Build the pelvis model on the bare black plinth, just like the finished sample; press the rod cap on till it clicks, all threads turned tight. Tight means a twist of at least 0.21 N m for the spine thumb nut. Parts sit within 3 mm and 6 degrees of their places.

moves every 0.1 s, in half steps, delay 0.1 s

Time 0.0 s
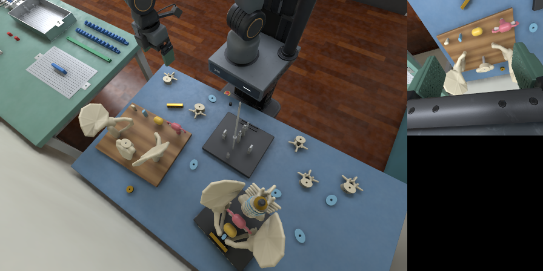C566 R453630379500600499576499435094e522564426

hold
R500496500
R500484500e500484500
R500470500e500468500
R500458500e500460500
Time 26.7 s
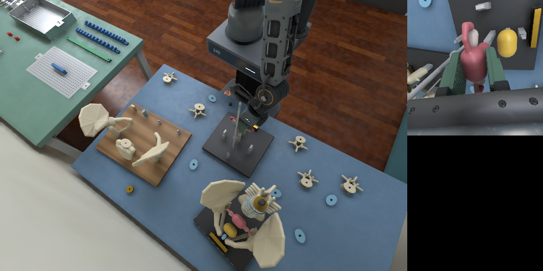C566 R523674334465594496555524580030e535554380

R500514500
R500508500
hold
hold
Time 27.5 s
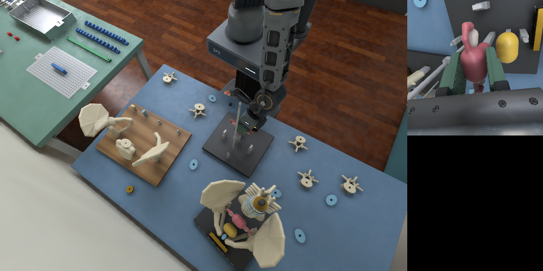C566 R523679334465594495555525580030e535557376

hold
hold
R499508501500500500510
hold
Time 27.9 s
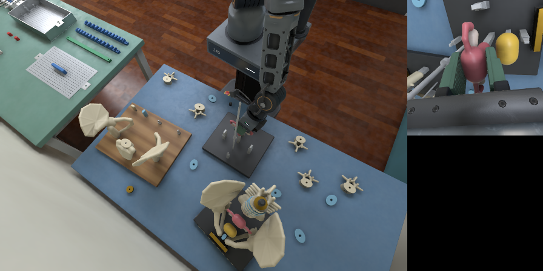C566 R523680334465594495555525580030e536558375

hold
hold
hold
hold
hold
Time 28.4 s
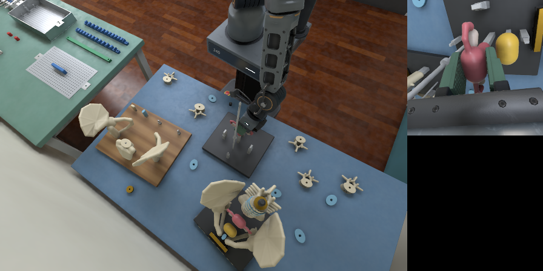C566 R523680334465594495555525580030e536558375

R500500500
R501494501
R507480501
R514462502
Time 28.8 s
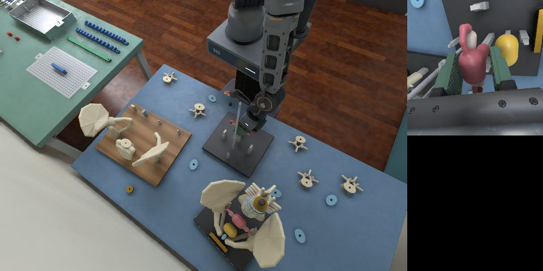C566 R523681334465594495555525580040e536557376

R519446503
R513442509501504499500
R487456539501526490500
R456480568503548481500
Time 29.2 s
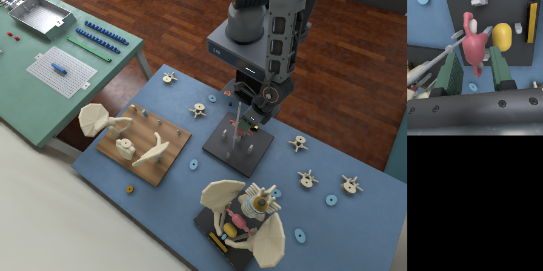C566 R526671335466594495556524579040e537552382

R425506575503560479500
R405526568503562481500
R391534550503554487500
R383532533504542493500
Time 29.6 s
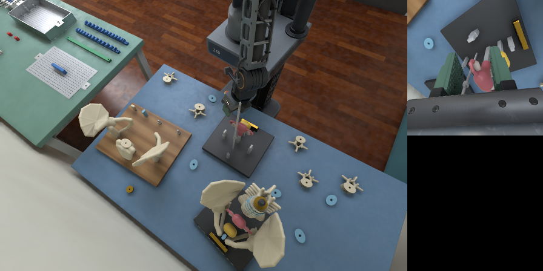C566 R511670349480598508586513549040e525548387

R378530520504536496500
R376530516503534497500
R374530519500536497500
R377530522497538497500
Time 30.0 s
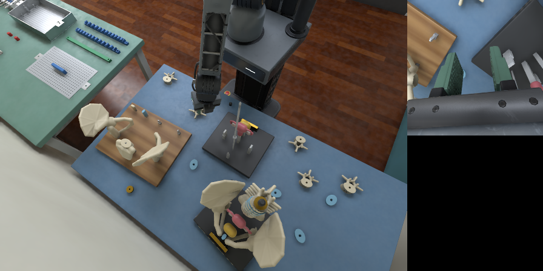C566 R485677355489598515597508522040e508554385

R378530523496540499500
R377532524493540499500
R378532526493536499500
R377532527492534501500
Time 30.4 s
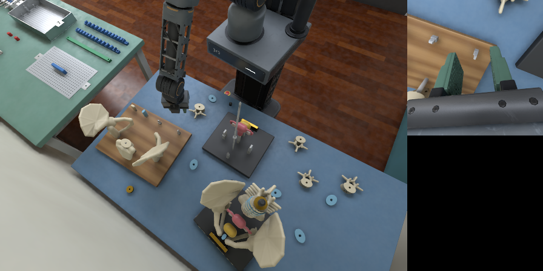C566 R459684360496599514600505492040e490562387

R378532529490534502500
R378532529490534502500
R387534528489532501500
R401536527487530502500
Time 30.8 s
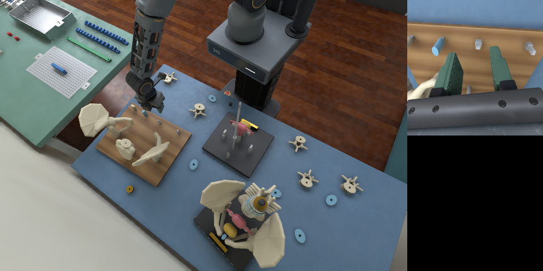C566 R432691366500600508594503466040e474574392

R429532523490524502500
R454526516493516502500
R476514506
hold
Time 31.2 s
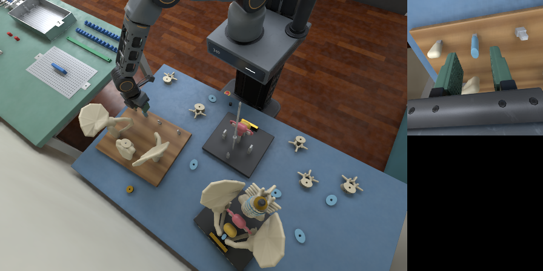C566 R416698371500600501586500449040e465584398

hold
R501500499500500500500
R501504499500500500484
R506524500
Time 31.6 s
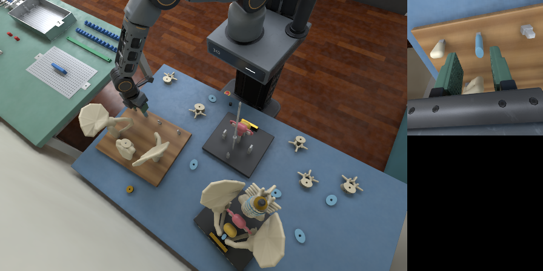C566 R415698371500600500586500449040e465585398

R510542501
R510546504499500499500
R509538505
R506522505
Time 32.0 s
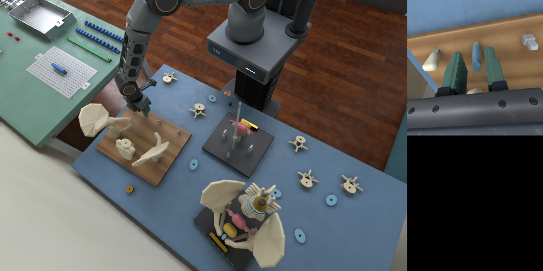C566 R417706371500600500586500449024e464589397

hold
hold
hold
R500500500500500500476
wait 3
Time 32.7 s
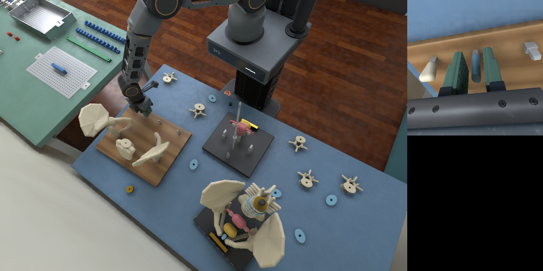C566 R418708372500600500586499449024e463591397

hold
hold
hold
hold
R500490500
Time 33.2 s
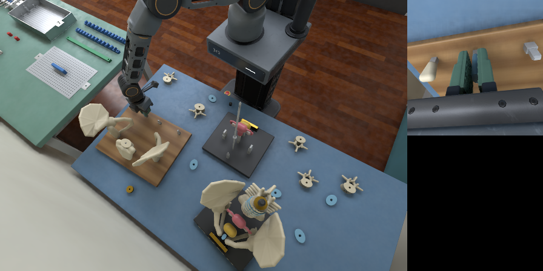C566 R418708372500600500586499449011e463591397

R500474500
R501458499
R503450500
R527446494501502499500
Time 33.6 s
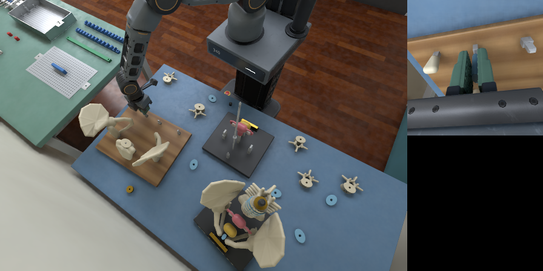C566 R418703372500600500586500449011e464587397

R566448486507504495500
R601456477512506492500
R623474473514506491500
R634484472511506491500
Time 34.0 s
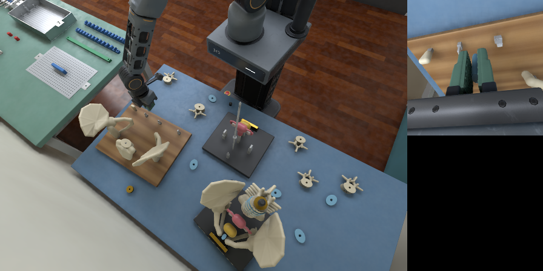C566 R430692369503600504584500446011e472575395

R637486472511508494500
R636486473510508495500
R637486475508506497500
R637486478508506497500
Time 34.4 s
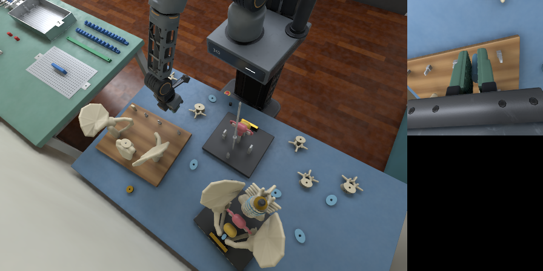C566 R460689363507599512581501442011e485565388

R636488479508506499500
R636488482507506501500
R638486483504506501500
R639486485503506503500
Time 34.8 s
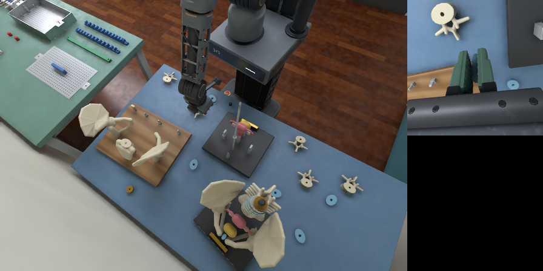C566 R489686359508598517579505439011e502559381

R637490485500506503500
R634498482493502505500
R623508473483494507500
R599514467478490507500
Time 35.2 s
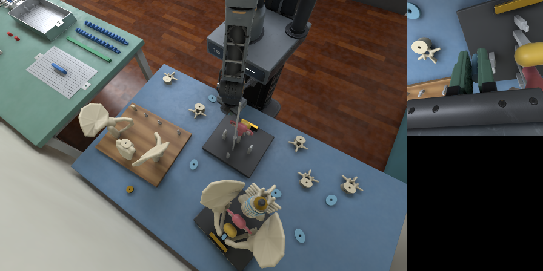C566 R519684356504599517577507436011e521555379

R565518466476488503500
R534516474480490501500
R512508487
hold
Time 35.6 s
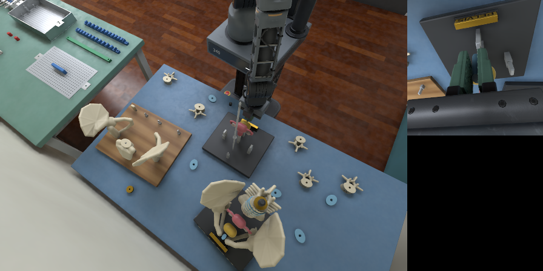C566 R534687350500600501581501442011e532556377

hold
R499508499499498499500
R499516499498498496500
R499518499
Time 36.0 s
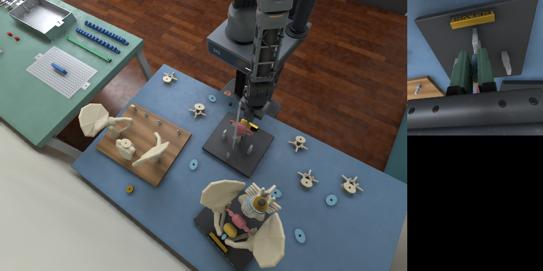C566 R534688349500600500582500443011e532558375

R499516501
R500516500499500499500
R500518500
R500526500
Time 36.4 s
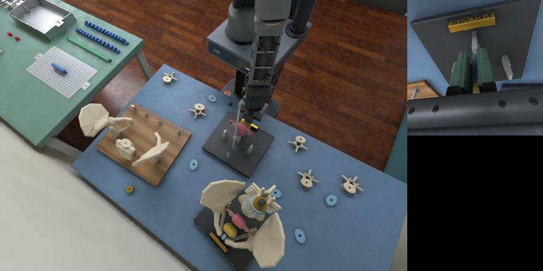C566 R534691349502600499582498443011e532559374

R500534500
R500538500
R503526497
hold
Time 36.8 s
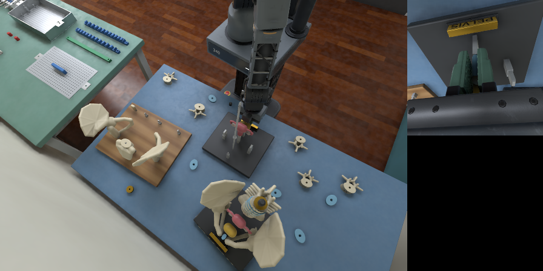C566 R534696349502600500582499443011e532563370

R501504499
hold
hold
R501504499501500499515
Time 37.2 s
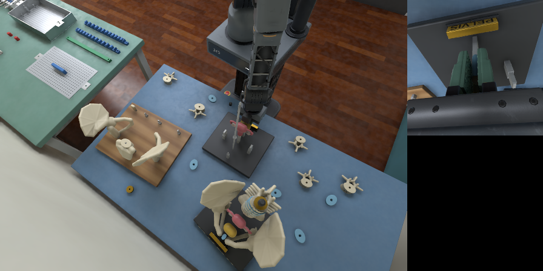C566 R534696349502600499582498443011e532564370

hold
hold
hold
hold
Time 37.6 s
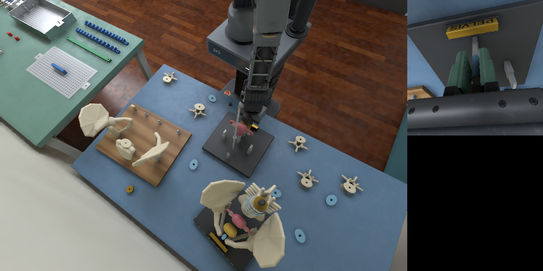C566 R534697349502600499582498443020e532564370

hold
R500486500
R499466501499500501500
R496446502
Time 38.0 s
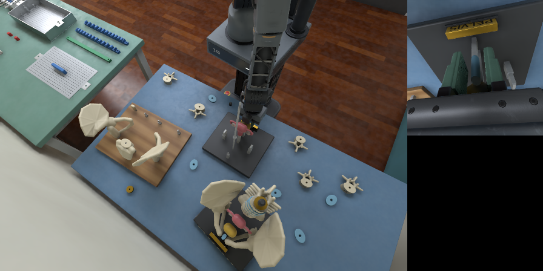C566 R534696349502600500582498443026e532563370

R493434502
R466432508509498502500
R425440519522494506500
R391460529530482508500
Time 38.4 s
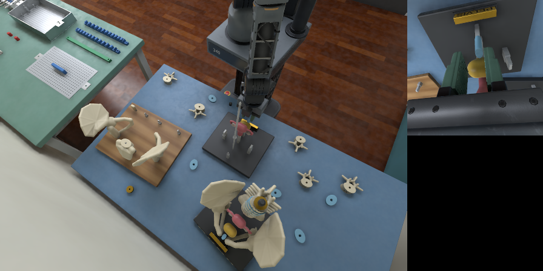C566 R531682350501600501582500443026e530553380

R372484539533468508500
R364504542532456509500
R362514544530446511500
R362520544529440510500
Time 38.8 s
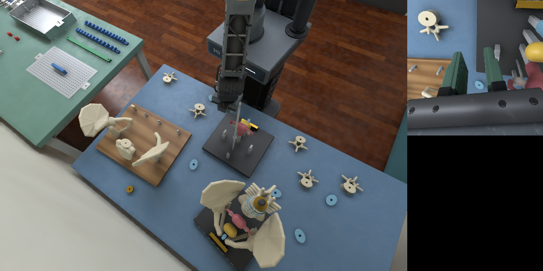C566 R505678357493597522592515464026e517553382

R362524538527442508500
R362526532527448508500
R362526530529452507500
R363526528527456505500
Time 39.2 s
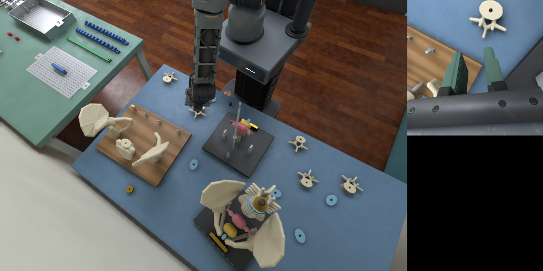C566 R475682365476591535597523509026e503560380

R360528528529456507500
R363528528530456508500
R364528527530454508500
R363528525532454509500
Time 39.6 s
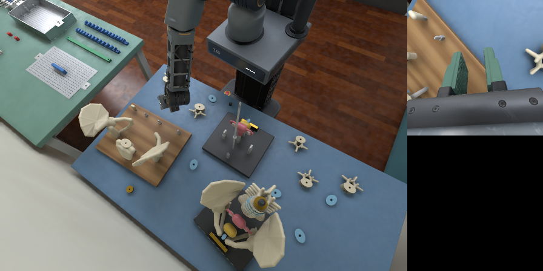C566 R445688371460581542588520544026e488571380

R363528525533456511500
R365528525535458509500
R374526525532462509500
R396524520527468508500
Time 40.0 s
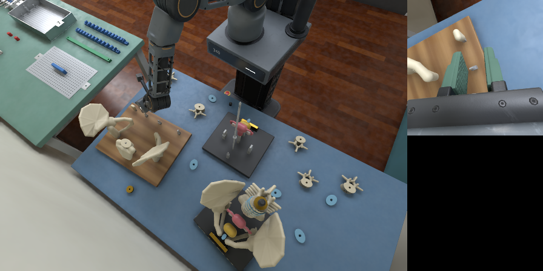C566 R416694377441568544567510573026e475586382

R424518516520474507500
R455512508514484505500
R483506504506492502500
R497504500
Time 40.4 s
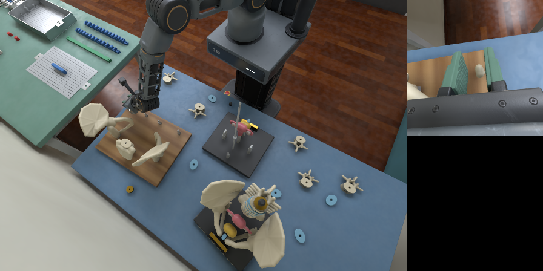C566 R399698380431558543553500585026e469596386

hold
hold
hold
R501522501
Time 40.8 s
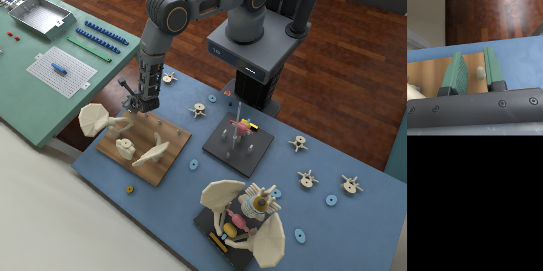C566 R398698380430557542551500586026e468596386

R502542504500500497500
R500544503
R500532500
R501518499
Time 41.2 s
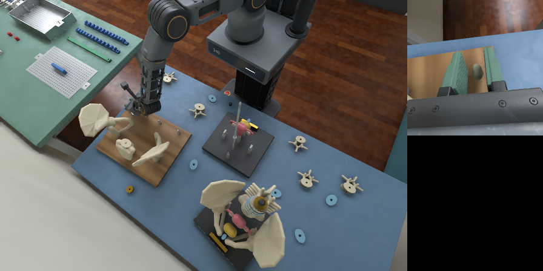C566 R398706381430558542551500586026e467602386

hold
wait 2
R500500500500500500474
hold
hold
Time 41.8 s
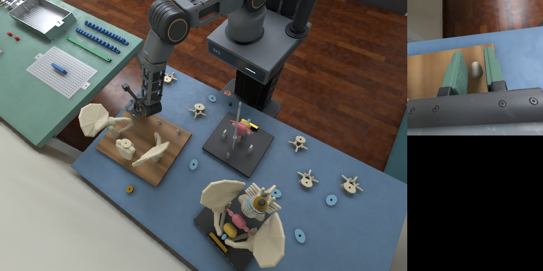C566 R399707381430558542551500586026e467604386

hold
hold
hold
R499490501
